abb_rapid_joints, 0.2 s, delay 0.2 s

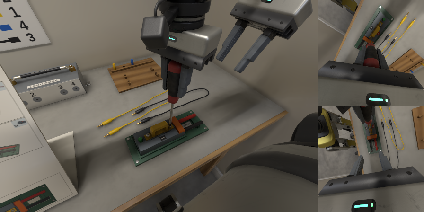R joints 134 95 -98 121 -50 105 133, 269 -319 222, 3 47 -88, 100 -6 0, 44. L joints 118 -19 -87 74 -63 91 24, 288 -183 189, 0 1 -100, 94 34 0, 29. Torso joints 341. Base. Head -30 47. Camera 109 -40 374, 59 -34 -73, -50 -86 0
T_ROB_R: MoveAbsJ [134.1,95.5,-98.1,120.5,-49.7,104.7,133.3], vmax, fine, tool0;
T_ROB_R: g_MoveTo 44.4;
T_ROB_L: MoveAbsJ [117.9,-19.5,-87.1,73.9,-62.9,91.2,24.1], vmax, fine, tool0;
T_ROB_L: g_MoveTo 28.9;
Set_torso [341.0];
Set_base [0.0,0.0,0.0];
Set_head [-30.3,47.1];

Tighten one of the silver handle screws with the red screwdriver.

T_ROB_R: MoveAbsJ [134.1,95.5,-98.2,120.5,-49.7,104.7,133.3], vmax, fine, tool0;
T_ROB_L: MoveAbsJ [112.4,-19.8,-82.2,74.5,-69.4,95.5,-28.3], vmax, fine, tool0;
T_ROB_L: g_MoveTo 0.0;
Set_base [-0.1,0.0,0.0];
Set_head [-30.3,47.0];
